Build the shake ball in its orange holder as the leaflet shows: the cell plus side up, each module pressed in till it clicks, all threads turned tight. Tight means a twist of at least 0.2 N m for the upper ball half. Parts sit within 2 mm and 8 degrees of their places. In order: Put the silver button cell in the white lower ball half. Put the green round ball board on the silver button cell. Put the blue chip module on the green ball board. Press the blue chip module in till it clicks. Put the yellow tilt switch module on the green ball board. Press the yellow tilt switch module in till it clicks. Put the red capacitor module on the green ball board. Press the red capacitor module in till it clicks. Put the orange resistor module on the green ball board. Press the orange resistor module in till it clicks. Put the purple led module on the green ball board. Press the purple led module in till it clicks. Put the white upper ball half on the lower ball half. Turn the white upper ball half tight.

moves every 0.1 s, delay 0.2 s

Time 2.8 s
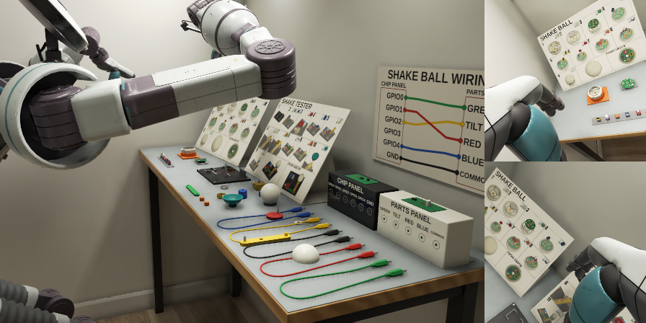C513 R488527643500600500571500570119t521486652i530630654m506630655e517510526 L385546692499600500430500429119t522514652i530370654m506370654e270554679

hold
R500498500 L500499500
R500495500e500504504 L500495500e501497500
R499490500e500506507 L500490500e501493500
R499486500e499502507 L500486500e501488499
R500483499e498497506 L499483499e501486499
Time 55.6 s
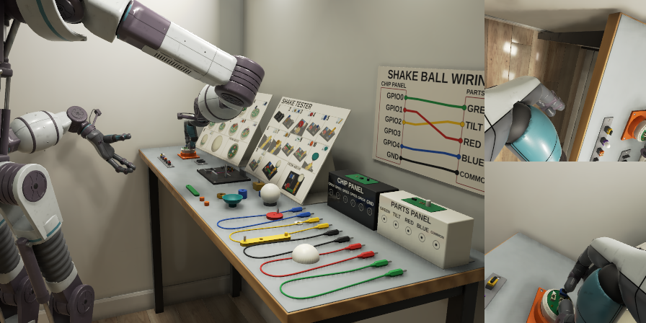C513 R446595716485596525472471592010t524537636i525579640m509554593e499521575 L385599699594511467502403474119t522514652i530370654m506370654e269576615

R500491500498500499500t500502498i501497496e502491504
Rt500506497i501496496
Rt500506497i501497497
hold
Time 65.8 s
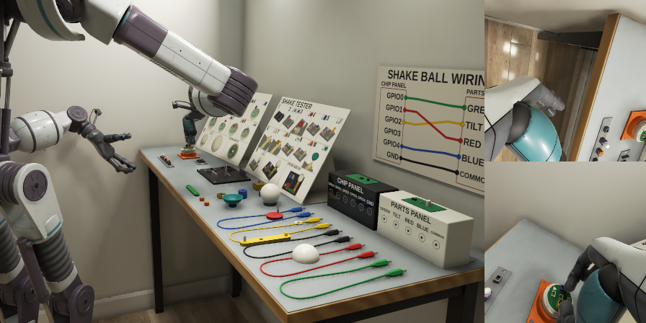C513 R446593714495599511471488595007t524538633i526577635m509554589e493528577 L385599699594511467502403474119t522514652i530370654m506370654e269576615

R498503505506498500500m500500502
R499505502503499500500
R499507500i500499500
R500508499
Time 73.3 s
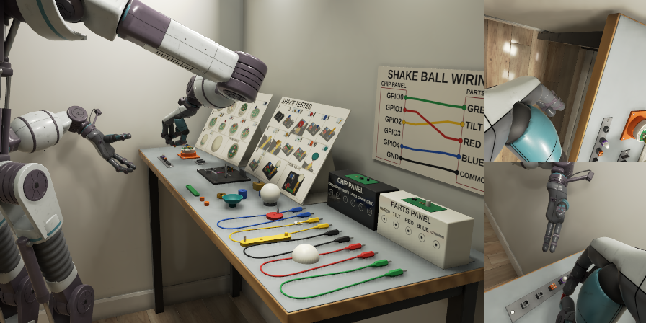C513 R436591689500600498429502570000t524545633i527569636m509555579e500518571 L385599699594511467502403474119t522514652i530370654m506370654e269576615

R506500515501535499500
R507500515501536499500
R507501516501537499500
R507501516501538499500
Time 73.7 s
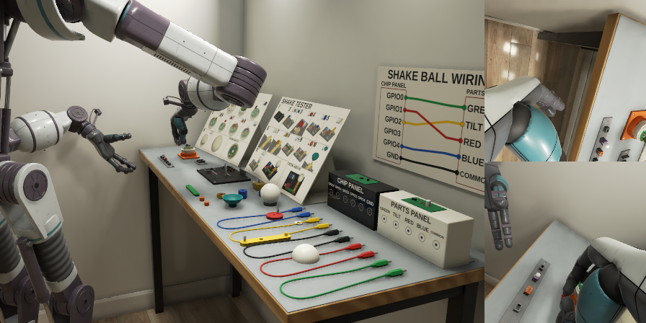C513 R439590695500600499474501597000t524545633i527569636m509555579e497525570 L386599699594511467502403474119t522514652i530370654m506370654e269576615

R507500516501538498500
R507500517501537498500e474528522
R507501517500537498500e472526527
R507501517500538498500e468525531
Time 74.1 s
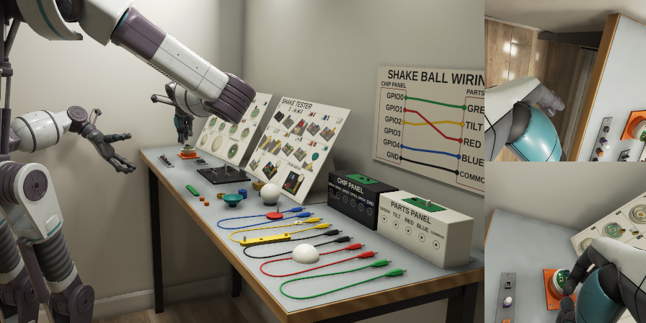C513 R443590702499600500530501595000t524545633i527569636m509555579e487537575 L386598699594511467502403474119t522514652i530370654m506370654e269576615

R507500516500538498500e465522534
R506501515499535498500
R506501514499532498500
R505502512499528498500
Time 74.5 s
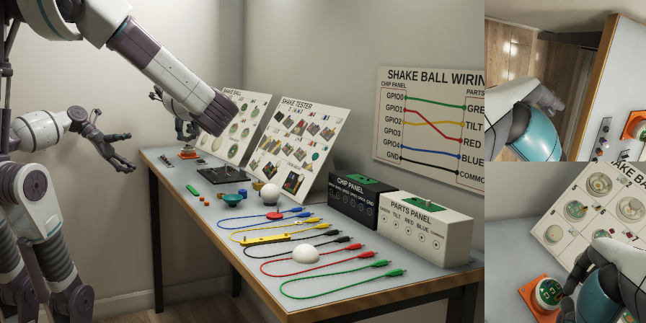C513 R446590709498600500576501564000t524545633i527569636m509555579e474546589 L386598699594511467502403474119t522514652i530370654m506370654e269576615

R504504510499523498500
R503507507499516499500
R501510504500509499500
R500509501500504499500e496501505
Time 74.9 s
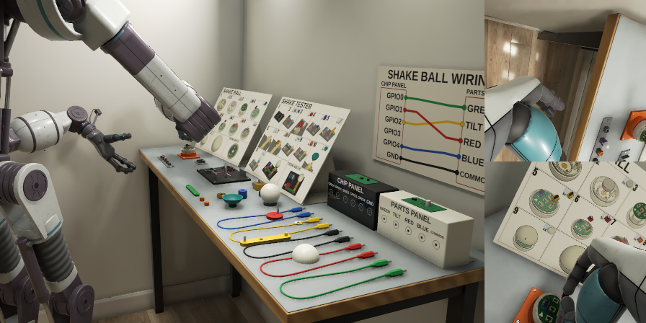C513 R448591714499600500595501531000t524545633i527569636m509555579e463550599 L385599699594511467502403474119t522514652i530370654m506370654e269576615

R500505500
R500502500
R500501500500500499500
hold
